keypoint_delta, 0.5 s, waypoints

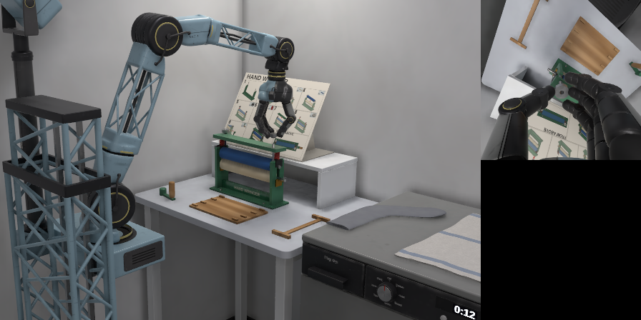R 116 479 2136, -3 100 1, -97 -3 25, 23, tips 0 -23 175, 30 15 176, 0 24 179, -30 15 176. Camera 754, 0 26 96, 100 0 0

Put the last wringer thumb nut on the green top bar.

R509506499472501509501499501t500508498i500500500m500489497r500500500
